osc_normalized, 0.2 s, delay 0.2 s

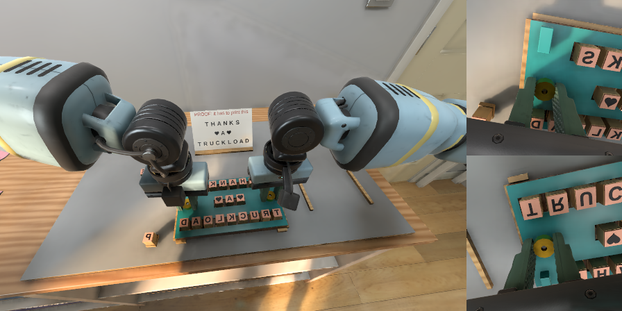R 426 -87 864, 0 1 -100, -15 99 0, 22. L 402 104 865, 0 1 -100, 4 -100 -1, 22. Base. Head 0 47. Camera 220 0 1223, 68 0 -73, 0 -100 0

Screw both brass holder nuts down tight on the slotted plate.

[0.001, 0.000, 0.000, 0.001, 0.014, -0.683, 1.00, 0.001, 0.005, 0.000, -0.015, 0.008, -0.670, 1.00, 0.000, 0.000, 0.000, 0.000, 0.000]
